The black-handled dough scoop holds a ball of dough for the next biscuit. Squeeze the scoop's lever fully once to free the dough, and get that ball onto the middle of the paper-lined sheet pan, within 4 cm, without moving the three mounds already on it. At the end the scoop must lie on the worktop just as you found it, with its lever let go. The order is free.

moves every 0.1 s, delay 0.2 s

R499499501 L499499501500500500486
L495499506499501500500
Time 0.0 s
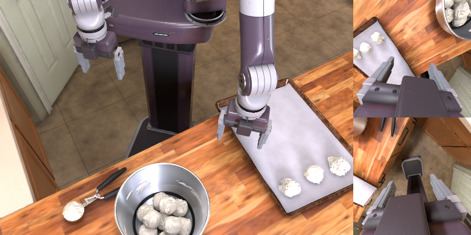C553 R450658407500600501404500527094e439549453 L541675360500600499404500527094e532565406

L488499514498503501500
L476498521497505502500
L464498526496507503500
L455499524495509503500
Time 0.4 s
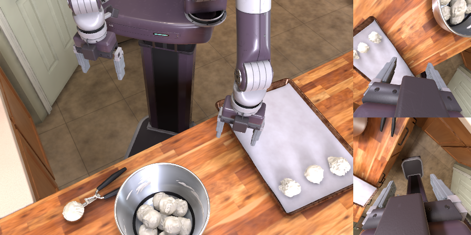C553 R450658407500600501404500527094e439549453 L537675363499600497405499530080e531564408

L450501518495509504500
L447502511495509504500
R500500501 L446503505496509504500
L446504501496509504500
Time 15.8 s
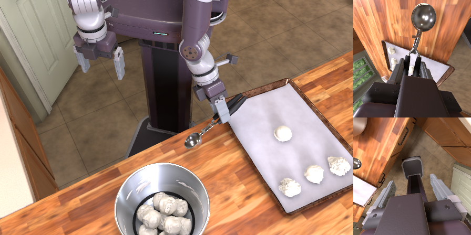C553 R450659407500600501404500527094e439550453 L531683384535589472469540586042e515565422

L448517483501496519500
L447517483500495518500
L446517482500496518500
L446517482500496517500
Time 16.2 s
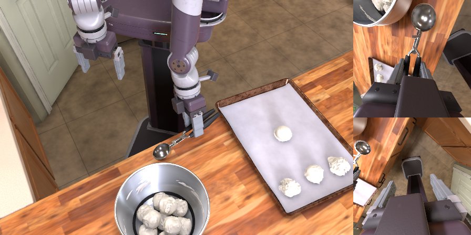C553 R450659407500600501404500527094e439550453 L510691378512596474454528584042e510569415

L447517481500496516500
L448517480500497515500
L448516479500497514500
L448516478500497513500
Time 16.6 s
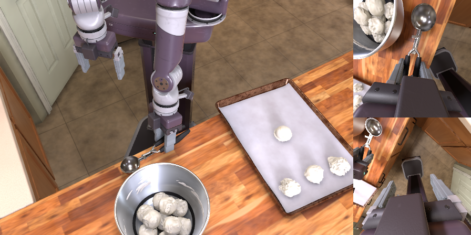C553 R450659407500600501404500527094e439550453 L485700369490596475443515581042e501580408

L449516477500498512500
L451516475499498511500
Re500501499 L453516472499498509500e479528480
Re500502499 L456517468499498507500e477529476
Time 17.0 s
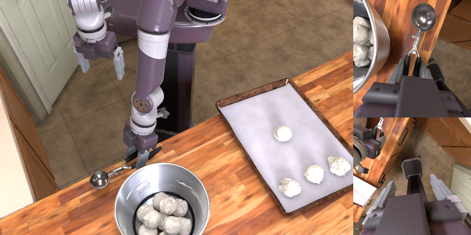C553 R450659407500600501404500527094e439550453 L466706361477594476439505579042e494588403

L462518468500499505500
R500499501 L474519475
L485519484
L492516492
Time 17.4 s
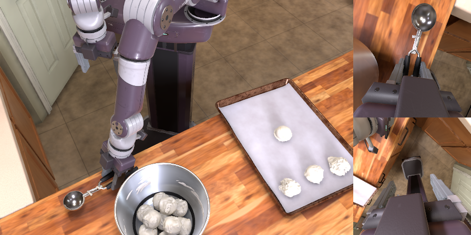C553 R450659407500600501404500527094e439550453 L450714348470592476438500578043e485599394

L497513498
L499507500
L500503501
hold
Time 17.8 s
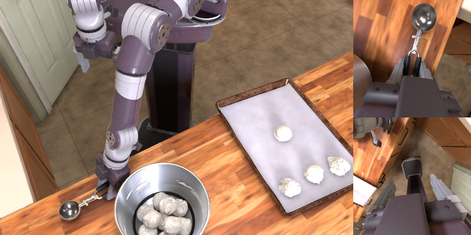C553 R450658407500600501404500527094e439550453 L447721345469592475438500578043e483608392

hold
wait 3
L502500502
hold
hold
